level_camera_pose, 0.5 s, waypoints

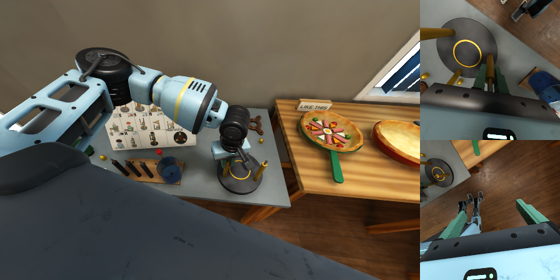R 432 90 29, 0 100 0, 94 0 -34, 110. L 63 461 253, 0 100 0, -98 0 -21, 18. Base. Head 20 52. Camera 1357, 0 78 62, 100 0 0
R608522257500600500594500466110 L516615313500600500402500479018 B500500500 E500500

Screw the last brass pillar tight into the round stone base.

L516615313500600500444500583014
